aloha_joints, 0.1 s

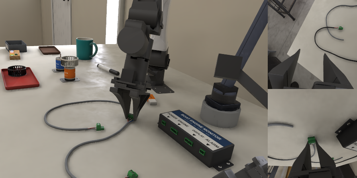R joints 55 6 123 31 92 6, 242 -42 13, 22 25 -94, -76 65 0, 20. L joints -38 -23 141 42 53 79, 315 327 109, 58 -30 -75, -79 -43 -44, 75. Camera 443 475 300, -34 -87 -36, -94 33 8
[-0.664, -0.397, 2.462, 0.728, 0.932, 1.387, 1.00, 0.963, 0.108, 2.149, 0.546, 1.609, 0.096, 0.26]

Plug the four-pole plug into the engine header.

[-0.664, -0.397, 2.462, 0.728, 0.932, 1.387, 1.00, 0.964, 0.108, 2.147, 0.548, 1.609, 0.101, 0.13]
